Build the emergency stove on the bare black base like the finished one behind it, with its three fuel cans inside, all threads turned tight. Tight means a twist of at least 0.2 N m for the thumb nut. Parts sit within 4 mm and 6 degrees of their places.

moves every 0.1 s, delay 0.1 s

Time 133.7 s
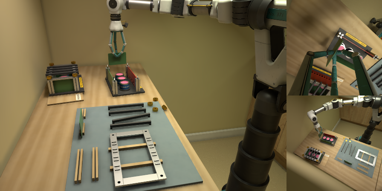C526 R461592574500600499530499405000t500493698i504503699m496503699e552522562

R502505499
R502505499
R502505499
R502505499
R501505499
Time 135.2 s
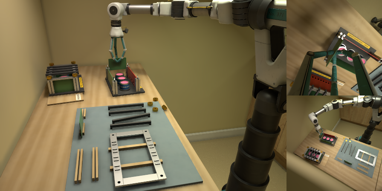C526 R461602574499600498531499405000t500493698i504503699m496503699e552524562

R501530499
R502526499
R502518499500500501500
R503512499t500515494i482489491m520488490
R502506499t500505498i494496497m507496497
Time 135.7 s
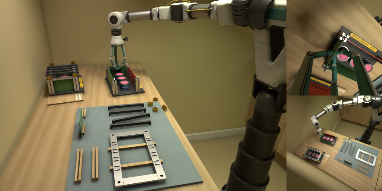C526 R461613574499600498531499405000t500493698i504503699m496503699e551527561

Rt500499500i501500500m499500500
Rt500499500i501501500m499501500
Rt500499500i501501500m498501500
Rt500498500i502501500m498501500
Rt500496500i503501500m497501500
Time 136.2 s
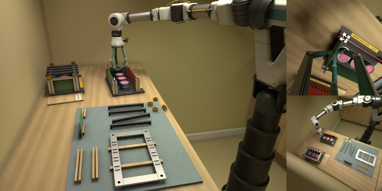C526 R461614574499600498531499405004t500490699i506505699m493505700e551528561

hold
Ri504502500m496502500
Ri503501500
hold
Rm499500500
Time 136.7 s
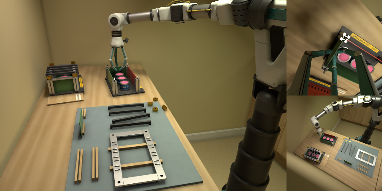C526 R461614574499600498531499405013t500487699i511506699m489507700e551528561

Rt500500501i501500500
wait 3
R502487499
R502476498t500498500i502501500m498501500
R501463493t500497500i503502500m497501500
R500457483500499500500
R497460464500495500500i501501500m499501500
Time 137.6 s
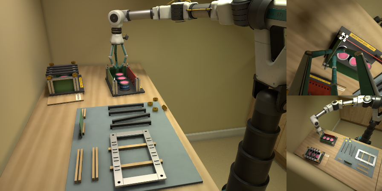C526 R461608574499600498531499405017t500485700i513507699m487507700e552526562

R493469443500491500500e490494494
R491481427500485500500e484497490
R490490417500479500500
R490496414501474500500
R490498413501471500500
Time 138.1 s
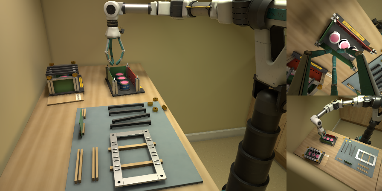C526 R458597552499600498545499411020t500484700i514508699m486508700e549523560

R490499413501469500500
R489499413500469500500
R489500413500469500500
R490500413500469500500
R490500413500469500500
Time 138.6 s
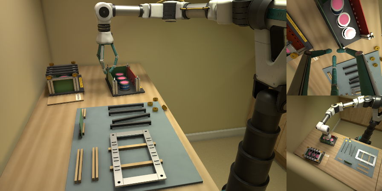C526 R453597516499600499578500438020t500484700i514508699m486508700e537526550

R490499413500469500500
R489499413500470500500e465501450
R489499413500470500500
R489500413500470500500
R490499413500470501500
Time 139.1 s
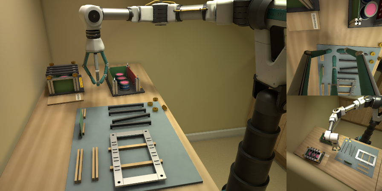C526 R448598480500600499597500477020t500484700i514508699m486508700e522527530

R490500413500473501500
R490500415500477501500
R491503422500483501500
R493508433500489501500
R496513454
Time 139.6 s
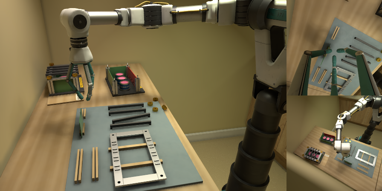C526 R442598444500600500599500514020t500484700i514508699m486508700e510527502

R498516473
R500512489500499500500
hold
R501501499
hold
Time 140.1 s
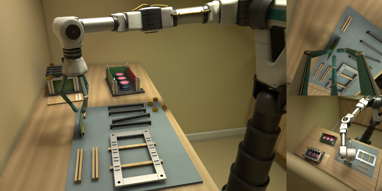C526 R441604432500600500598499520020t500484700i514508699m486508700e509529490

hold
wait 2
R501505500
R501512500
R501519500
R501521500t500504500i498499500m503498500
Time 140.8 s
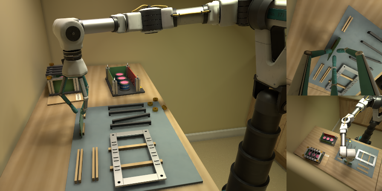C526 R440606432500600500598500520020t500484700i514508699m486508700e509530490

R502520500t500506500i496498500m505497500
R502516500t500506500i496498500
R502509500t500506500i496497500m505497500
Rt500506500i496497500m505497500
Rt500506500i496497500m505497500
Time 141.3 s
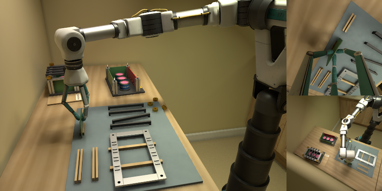C526 R440614433500600500598500519007t500491700i510506699m492505700e509534489

Rt500501499i496497500m500499499
Ri495497500
R501500499i495496499
Rt500506498i496497498m505496498
Rt500514495i487492493m515491494
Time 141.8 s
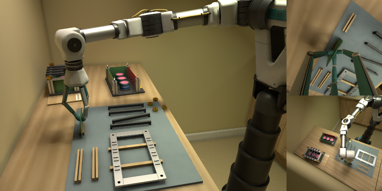C526 R440614433500600500598500519003t500491700i505504700m493505699e509534489

R502494499t500521492i478486488m523486489
R502485499t500522491i475484486m524485488
R504471504500499501500
R507458512500498501500i477484487m523485488
R513450527500491500500i477485487
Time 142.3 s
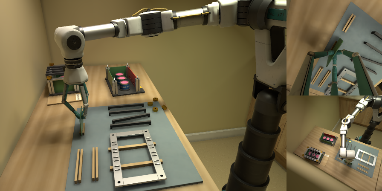C526 R440611433500600500598500520000t500494699i504504699m496504698e509532490

R520451545500481500500
R527457560500469500500
R531467571500460499500
R534474575500454499500
R534481576501451499500
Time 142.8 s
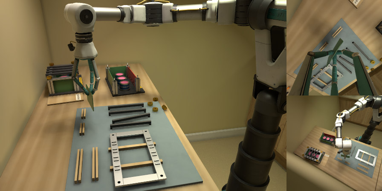C526 R448593451499600500588501548000t500494699i504504699m496504698e513525513

R535484577501450499500
R535486577501449499500
R535486577500449499500
R535487577500449499500
R534488577500451500500
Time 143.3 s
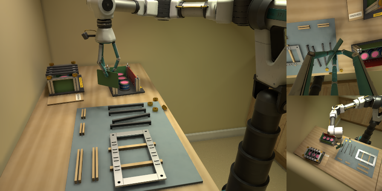C526 R462586484499600500535500594000t500494699i504504699m496504698e529522542

R534490577501455500500
R532498571501463500500
R528509561501474499500
R521518544500485499500
R512521526
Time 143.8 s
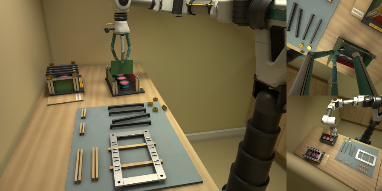C526 R475585515499600500476500597000t500494699i504504699m496504698e551520562

R506518511
hold
R502503499501500500500
hold
hold
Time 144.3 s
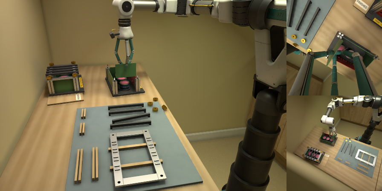C526 R478591522500600500470500596000t500494699i504504699m496504698e556521565

hold
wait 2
R501499499
R501501498500499500500
R501503498
R501504498
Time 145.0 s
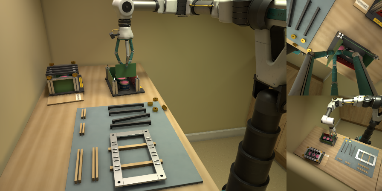C526 R478592521500600500470500595000t500494699i504504699m496504698e556521565

R501504499499499500500
R501505499
R501505499
R501506499500500500500
R501506499
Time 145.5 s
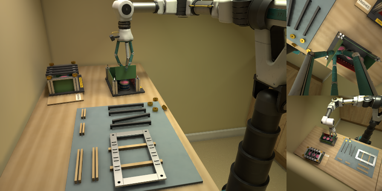C526 R478594521500600499469501595000t500494699i504504699m496504698e556521565

R502506499
R502505499
R502505499
R501504499
hold
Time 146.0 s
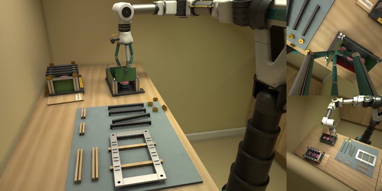C526 R478597521500600500469501595000t500494699i504504699m496504698e556522565

hold
hold
hold
R502506500
R502514500
R502525500
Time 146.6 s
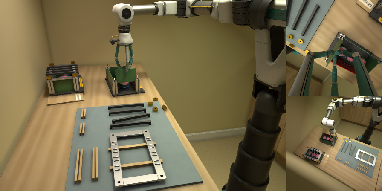C526 R478600521500600499469501595000t500494699i504504699m496504698e556522565

R502531499
R501531499
R501526499
R501518499
R502512499t500516494i482488491m518488491
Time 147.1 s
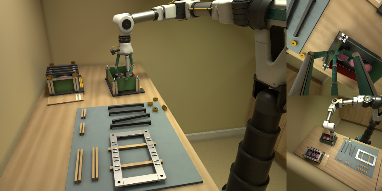C526 R478612521501600500469501595000t500494699i504504699m496504698e555525564

R501506499t500505498i494496497m506496497
Rt500499500i501500500m499500500
Rt500499500i501501500m499501500
Rt500499500i501501500m499501500
Rt500498500i502501500m498501500
R502499499t500495500i504502500m496501500
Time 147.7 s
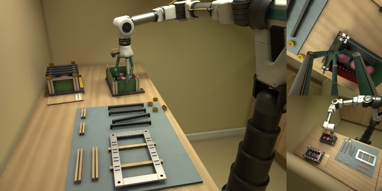C526 R478614521500600500469501595004t500492699i506506699m494506699e555525564

Rt500495500i505501500m496501500
Rt500497500m496501500
hold
Ri501500500m499500501
hold
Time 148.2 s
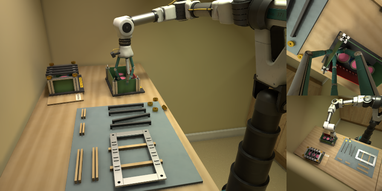C526 R478614521500600500469501595014t500487699i511507699m489507700e555525564

hold
R501488499
R501477498t500497500i503501500m497501500
R502461491t500492500i507504500m492504500
R504451480t500487500i512507500m488507500e495490498
R506451462t500484500i514508500m486508500
R508458445500501500500t500483500i515509500m485509500
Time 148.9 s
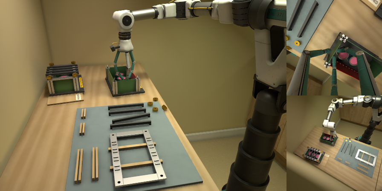C526 R478604519500600499469501595029t500479700i518510699m482510700e555523564

R510471430t500483500i516509500m485509500
R511482422501502500500t500483500i516509500m484509500
R512493418501502500500t500483500i516509500m484509500
R512500417500503500500t500483500i515509500m484509500e461506466
R513505417t500483500i515509500m485509500e461507462
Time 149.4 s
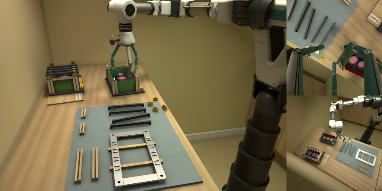C526 R482593488500600500471500596090t500448700i545526700m455526700e539524552

R513509418499503500500t500483500i515509500m485509500e461508457
R513511418t500483500i516509500m485509500e461509452
R512513418500503500500t500483500i516509500m485509500
R512513418t500483499i515509499m485509499
R512513418500503500500t500483499i515508499m485508499
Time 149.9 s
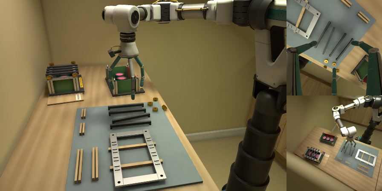C526 R486597458500600500474500597141t500423700i567539700m434539700e525526536

R513514418t500486500i512507500m488507499
R512514418499502501500i507504500
R512514418499502501500
R512513418499503501500
R512513418
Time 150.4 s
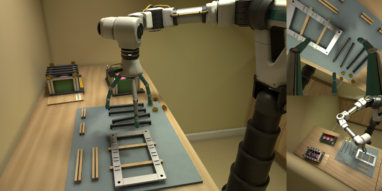C526 R490603420500600500478500598175t500403700i583548699m417548699e511532503

R512513419500502500500
R511516427
R510519438
R508521458
R505520477499500501500
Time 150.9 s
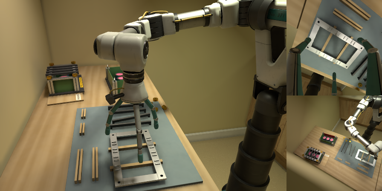C526 R494610392501600501480499598175t500403700i583548699m417548699e509536479

R502513491
R501506497
hold
hold
hold
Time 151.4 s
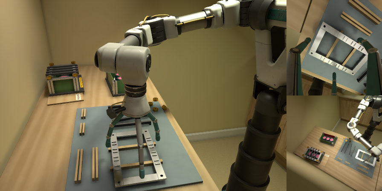C526 R495615386500600500480500598175t500403700i583548699m417548699e510538473

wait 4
R501500500
hold
hold
Rt500499499i501501499m498501499
Rt500492496i508504496m492504496
Rt500482490i516509490m484509490
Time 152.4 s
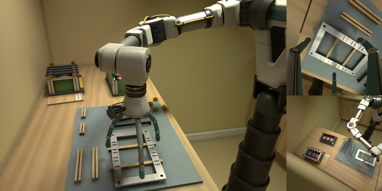C526 R495615386500600500480500598175t500401698i585549698m414550698e510538473

Rt500476486i521512486m480512486
Rt500481488i517510487m483510487
hold
hold
Rt500499499
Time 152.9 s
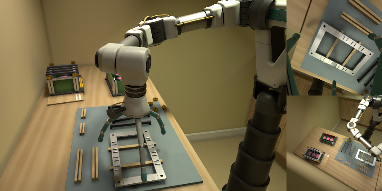C526 R495615386500600500480500598175t500375683i608562683m392563682e510538473

hold
R501501499t500506502i494497502m506496502
R501505500t500512507i489494507m511494507
R502509500t500513507i490494507m510494507
R502511500t500511507m510494509
R501511500t500507505i495497504m504497504
R501511500t500504503i496498504m504497504
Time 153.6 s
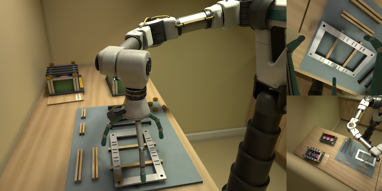C526 R495618386500600500480500598175t500389691i597556690m404556690e510540473

R501511500t500501500i498499501m503499501
R501512499t500506502i493496503m509495504
R501511499t500501500i498499501m501500500
R501511499t500499500i500500501
R501508500t500501501i500500501m500500501
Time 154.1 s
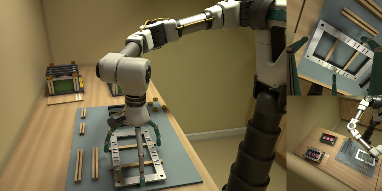C526 R495623386500600500480500598175t500397694i590552694m412551695e511542473

Rt500502502i497498502m502499502
Rt500504503i496498503
Rt500503503i497498503m503498503
Rt500505503i497498503m503498503
Rt500506503i496497503m504497503
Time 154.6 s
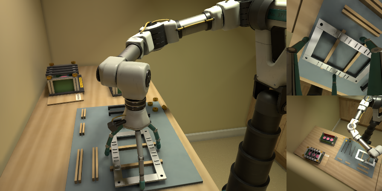C526 R495625386500600500480500598175t500398697i589551696m412551696e511543473

Rt500507502i494497503m506497502
Rt500501500i494497501m506496501
Ri495497501
Ri496498500m504497500
R502499499t500503501i498499501m502499501
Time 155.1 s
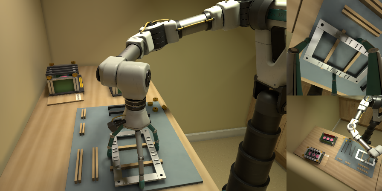C526 R495625386500600500480500598175t500403699i581546699m419546699e511543473

Rt500510503i491495503m510495503
Rt500515504i483491505m517491505
Rt500517504i479488505m521488505
Rt500514504i478489505m521489505
hold
Rt500511503m522491505
Ri478491505
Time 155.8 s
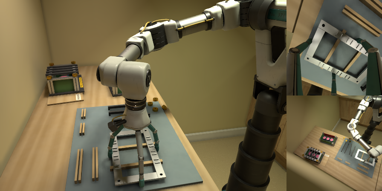C526 R495625386500600500480500598168t500410701i579544700m421544700e511543473

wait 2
R501490499i478492505m522492505
R501480499
R501463499
R502452500t500509503i479493505m522493505
R502453500
